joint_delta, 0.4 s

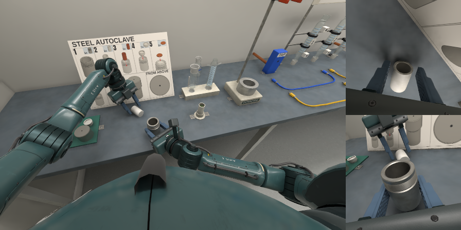R joints 22 28 -69 117 -26 -46 -119, 432 31 43, 80 52 -30, 54 -84 0, 49. L joints 56 13 -38 57 -125 100 69, 569 125 26, -10 -26 -96, 68 -72 12, 47. Torso joints 428. Base. Head -7 49. Camera 107 -9 493, 65 -7 -76, -11 -99 0

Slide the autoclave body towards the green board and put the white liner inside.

R499500501502498500500490 L497500499501498494499500 B500500500
